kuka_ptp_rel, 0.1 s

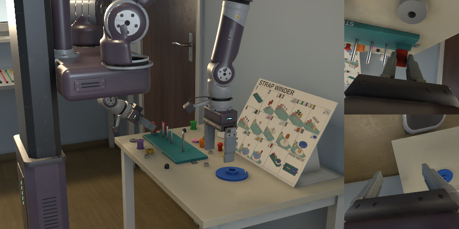R joints 16 40 32 119 -1 -11 -16, 295 -257 172, 0 0 -100, 0 100 0, 94. L joints 61 74 53 61 -56 -58 -8, 363 409 42, 81 0 -59, 0 100 0, 27. Torso joints 838. Base. Camera -325 -1292 629, 40 87 -28, 91 -42 0

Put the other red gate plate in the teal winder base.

L: PTP_REL {A1 -0.02, A2 0.23, A3 -0.06, A4 -0.18, A5 0.01, A6 0.00, A7 0.01}
L: GRIP(0.8)
